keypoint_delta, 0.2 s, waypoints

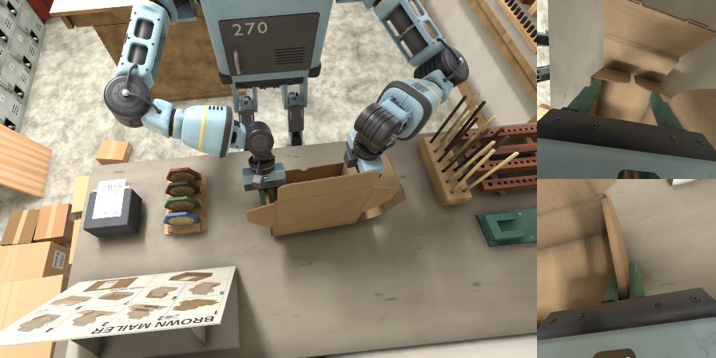R -30 807 336, 8 84 -54, -99 -1 -16, 9. L 206 723 387, 1 100 -1, 21 -1 -98, 81. Base. Camera 840, -3 89 46, 100 4 0

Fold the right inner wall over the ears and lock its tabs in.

R487506533487497493496497498 L512473525485494534540500408 B500500500
